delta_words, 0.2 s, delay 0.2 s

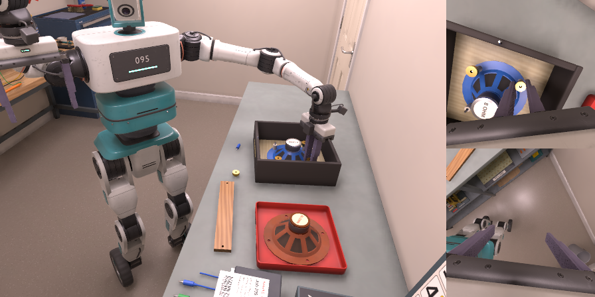R -438 356 700, 0 100 0, -82 0 -58, 128. L 330 664 930, 0 100 0, 40 0 -92, 24. Base. Camera 717, 1 55 83, 100 -2 0

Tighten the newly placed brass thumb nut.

R right 0 L right 0 cw 5 open 15 B500500500
